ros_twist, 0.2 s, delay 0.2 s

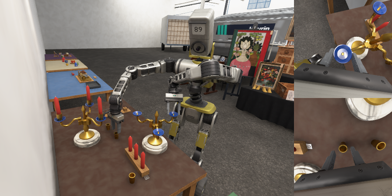R 538 -311 829, 0 0 -100, -12 -99 0, 48. L 316 -24 956, 44 31 -85, 58 -82 1, 55. Base. Camera 1133 344 1418, -75 -53 -38, -59 81 4

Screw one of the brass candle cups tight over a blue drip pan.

right_twist: {linear: {x: 0.000, y: 0.000, z: 0.000}, angular: {x: 0.00, y: 0.00, z: 0.00}}
right_gripper: {position: 0.048}
left_twist: {linear: {x: -0.002, y: 0.000, z: 0.006}, angular: {x: 0.00, y: 0.00, z: 0.00}}
left_gripper: {position: 0.049}
cmd_vel: {linear: {x: 0.000, y: 0.000}, angular: {z: 0.00}}
